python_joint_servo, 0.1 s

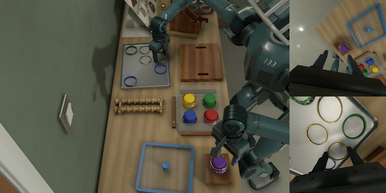R joints 116 82 -120 111 -88 84 -89, 382 -412 30, 1 1 -100, -90 -44 -1, 62. L joints 133 52 -112 90 -65 103 -130, 450 309 247, -1 0 -100, 25 -97 0, 60. Torso joints 254. Base. Camera 816 716 1209, -17 -60 -78, -92 37 -8
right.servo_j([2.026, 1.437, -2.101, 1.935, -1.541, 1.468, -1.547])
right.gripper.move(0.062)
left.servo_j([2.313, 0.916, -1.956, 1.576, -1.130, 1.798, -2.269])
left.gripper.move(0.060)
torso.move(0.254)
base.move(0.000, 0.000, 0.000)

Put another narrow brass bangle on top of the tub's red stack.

right.servo_j([2.037, 1.393, -2.060, 2.009, -1.508, 1.503, -1.433])
right.gripper.move(0.057)
